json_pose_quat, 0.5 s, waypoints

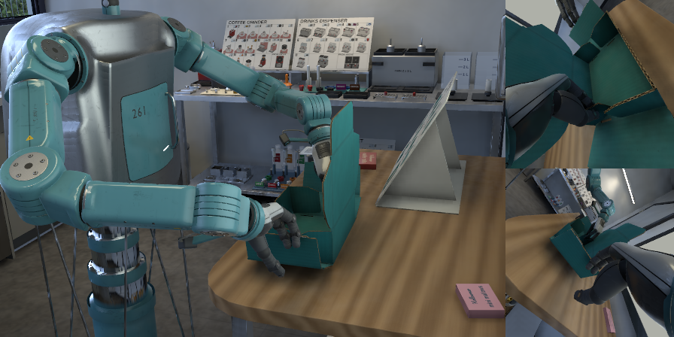R 539 -260 88, 30 33 -90, -1 94 34, 50, tips 15 15 124, 21 79 125, 4 80 125. L 540 97 50, 22 8 -97, -39 92 -1, 0, tips 15 -39 124, 20 -51 125, 4 -52 125. Base. Camera 830 -1115 539, -35 88 -31, 93 36 -5
{"right": {"position": [0.539, -0.260, 0.088], "rotation": [0.152, 0.019, 0.973, 0.171], "gripper": 0.050, "thumb": [0.015, 0.015, 0.124], "index": [0.021, 0.079, 0.125], "middle": [0.004, 0.080, 0.125]}, "left": {"position": [0.540, 0.097, 0.050], "rotation": [0.117, -0.197, 0.973, 0.019], "gripper": 0.000, "thumb": [0.015, -0.039, 0.124], "index": [0.020, -0.051, 0.125], "middle": [0.004, -0.052, 0.125]}, "base": [0.000, 0.000, 0.000]}

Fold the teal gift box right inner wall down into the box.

{"right": {"position": [0.543, -0.251, 0.044], "rotation": [0.152, 0.030, 0.961, 0.230], "thumb": [0.015, 0.014, 0.124], "middle": [0.004, 0.079, 0.125]}, "left": {"position": [0.539, 0.099, 0.042], "rotation": [0.115, -0.195, 0.974, 0.023], "thumb": [0.023, -0.059, 0.115], "index": [0.019, -0.038, 0.121], "middle": [0.005, -0.046, 0.122]}}
